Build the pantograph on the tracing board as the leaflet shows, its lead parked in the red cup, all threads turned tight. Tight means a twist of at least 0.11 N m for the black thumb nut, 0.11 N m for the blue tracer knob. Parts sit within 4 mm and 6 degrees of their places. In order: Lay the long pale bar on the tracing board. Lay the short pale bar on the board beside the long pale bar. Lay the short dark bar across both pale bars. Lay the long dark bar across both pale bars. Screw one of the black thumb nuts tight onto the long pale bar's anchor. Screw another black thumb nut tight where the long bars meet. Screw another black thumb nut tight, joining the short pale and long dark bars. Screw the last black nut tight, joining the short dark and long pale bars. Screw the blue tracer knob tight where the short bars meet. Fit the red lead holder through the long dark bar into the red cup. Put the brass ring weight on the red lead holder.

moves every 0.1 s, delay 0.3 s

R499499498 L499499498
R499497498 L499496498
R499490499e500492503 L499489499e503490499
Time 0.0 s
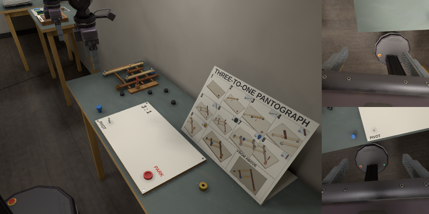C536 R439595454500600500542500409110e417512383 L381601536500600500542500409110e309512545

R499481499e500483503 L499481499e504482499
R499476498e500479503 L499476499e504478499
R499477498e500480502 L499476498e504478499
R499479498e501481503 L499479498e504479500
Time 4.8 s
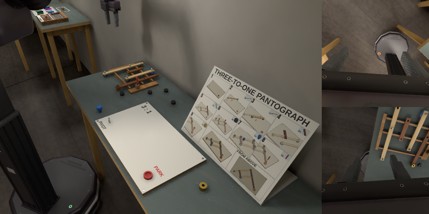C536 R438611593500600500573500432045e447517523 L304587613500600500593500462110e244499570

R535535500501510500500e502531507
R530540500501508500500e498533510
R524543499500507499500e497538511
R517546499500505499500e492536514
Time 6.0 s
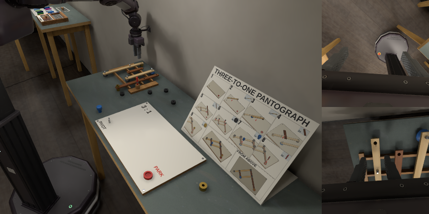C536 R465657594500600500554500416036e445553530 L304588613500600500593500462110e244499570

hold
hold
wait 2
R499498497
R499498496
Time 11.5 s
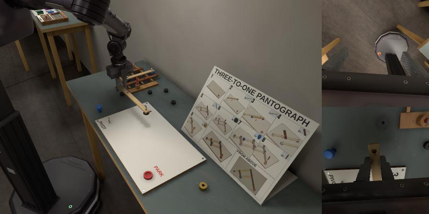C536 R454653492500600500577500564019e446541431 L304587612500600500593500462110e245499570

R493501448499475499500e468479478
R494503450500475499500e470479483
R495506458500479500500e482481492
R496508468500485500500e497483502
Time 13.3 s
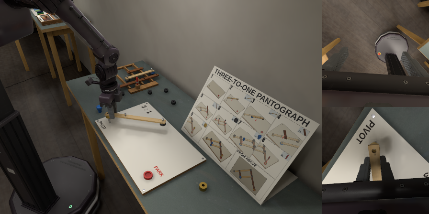C536 R449659455500600499523501597019e429528418 L304587612500600500593500462110e245499570

hold
R499499499501500500500
R499499500
R500499500
R500500501
R500503500
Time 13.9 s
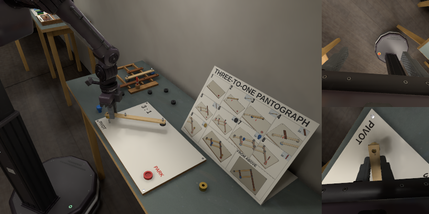C536 R449660455500600500523500597019e429528418 L304587612500600500593500462110e245499570

R499505500
R499505500
R499504499
R499504499
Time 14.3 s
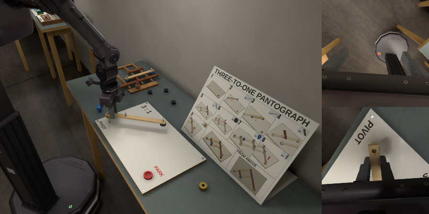C536 R450661455500600500523500597019e430529418 L304587612500600500593500462110e245499570

R499505499
R499505499
R499505499
R500504500
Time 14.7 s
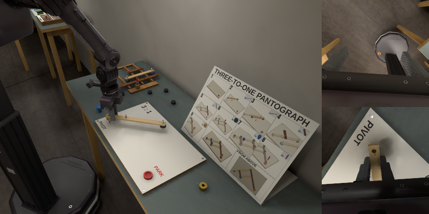C536 R450663456500600500523500597019e432530419 L304587612500600500593500462110e245499570

R499504500
R499505499
R499505499
R500504500e500505499
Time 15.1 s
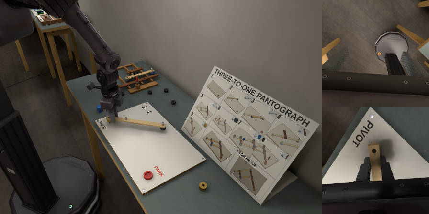C536 R450665456499600500523500597019e433532420 L304587612500600500593500462110e245499570

R499503500e500505499
hold
R499500499
hold
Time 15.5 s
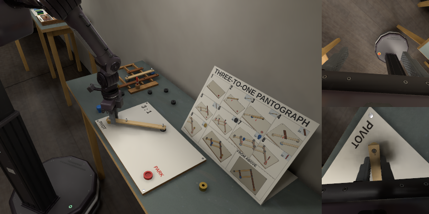C536 R450668456500600500523500597019e434533420 L304587612500600500593500462110e245499571

R499499499501500500500
hold
hold
R499500500500500500517
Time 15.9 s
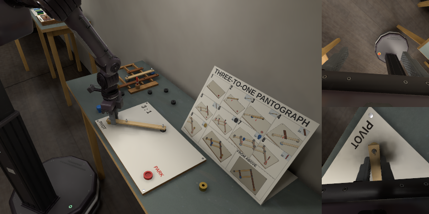C536 R450668456500600501523499597019e434533420 L304587612500600500593500462110e245499571

hold
hold
hold
hold
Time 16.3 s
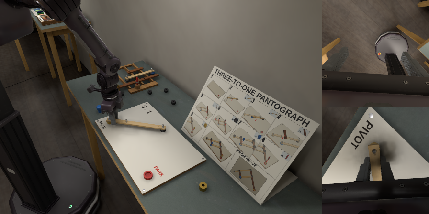C536 R450668456500600501523499597032e434533420 L304587612500600500593500462110e245499571

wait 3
R499489499
R500479502500502500500
R502476512500508500500
R506477526500516500500
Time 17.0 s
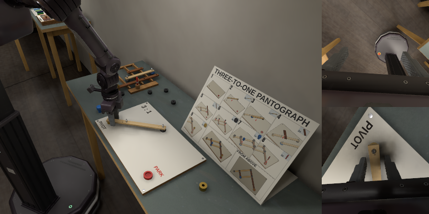C536 R450666456500600501523499597036e433532420 L304587612500600500593500462110e245499571

R510483538499523500500e510511505
R512489546499527500500e520520512
R514493549500529500500e525521518
R514495549500530500500e529520525
